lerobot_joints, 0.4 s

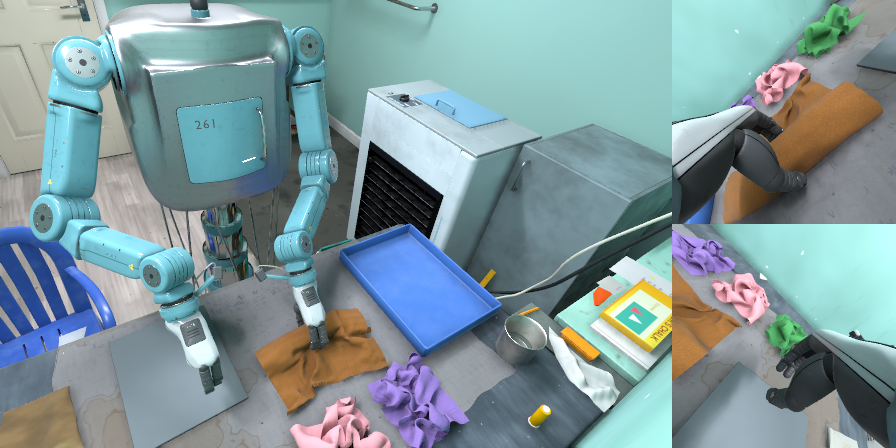R joints 28 26 -36 92 14 -67 36, 524 -202 104, 0 0 -100, 100 0 0, 28, tips 15 25 124, 21 68 126, 4 68 125. L joints 26 3 -48 71 -12 -59 54, 495 37 19, 4 0 -100, -100 -2 -4, 49, tips 16 -13 124, 21 -77 125, 5 -77 125. Torso joints 428. Base. Camera 945 -253 814, -62 46 -64, 53 84 9
{"right_j1.pos": 27.5, "right_j2.pos": 25.6, "right_j3.pos": -35.6, "right_j4.pos": 91.8, "right_j5.pos": 13.6, "right_j6.pos": -66.9, "right_j7.pos": 36.0, "right_grip.pos": 30, "right_thumb_x.pos": 15.2, "right_thumb_y.pos": 24.8, "right_thumb_z.pos": 124.0, "right_index_x.pos": 20.8, "right_index_y.pos": 68.2, "right_index_z.pos": 125.5, "right_middle_x.pos": 4.1, "right_middle_y.pos": 68.2, "right_middle_z.pos": 125.2, "left_j1.pos": 26.4, "left_j2.pos": 2.6, "left_j3.pos": -47.9, "left_j4.pos": 70.6, "left_j5.pos": -12.0, "left_j6.pos": -59.1, "left_j7.pos": 54.3, "left_grip.pos": 51, "left_thumb_x.pos": 15.5, "left_thumb_y.pos": -12.9, "left_thumb_z.pos": 124.5, "left_index_x.pos": 20.8, "left_index_y.pos": -76.7, "left_index_z.pos": 125.4, "left_middle_x.pos": 4.6, "left_middle_y.pos": -77.1, "left_middle_z.pos": 125.1, "t1.pos": 428.5, "forward.pos": 0.0, "left.pos": 0.0, "turn_left.pos": 0.0}

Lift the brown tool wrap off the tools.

{"right_j1.pos": 27.5, "right_j2.pos": 25.6, "right_j3.pos": -35.6, "right_j4.pos": 91.9, "right_j5.pos": 13.6, "right_j6.pos": -66.9, "right_j7.pos": 36.0, "right_grip.pos": 29, "right_thumb_x.pos": 15.2, "right_thumb_y.pos": 24.7, "right_thumb_z.pos": 124.0, "right_index_x.pos": 20.6, "right_index_y.pos": 68.6, "right_index_z.pos": 125.6, "right_middle_x.pos": 4.1, "right_middle_y.pos": 68.5, "right_middle_z.pos": 125.2, "left_j1.pos": 26.5, "left_j2.pos": 3.1, "left_j3.pos": -47.5, "left_j4.pos": 74.0, "left_j5.pos": -11.0, "left_j6.pos": -61.9, "left_j7.pos": 52.9, "left_grip.pos": 35, "left_thumb_x.pos": 16.5, "left_thumb_y.pos": -29.6, "left_thumb_z.pos": 122.2, "left_index_x.pos": 20.3, "left_index_y.pos": -66.1, "left_index_z.pos": 124.2, "left_middle_x.pos": 4.6, "left_middle_y.pos": -69.7, "left_middle_z.pos": 123.9, "t1.pos": 428.5, "forward.pos": -0.2, "left.pos": 0.0, "turn_left.pos": 0.0}
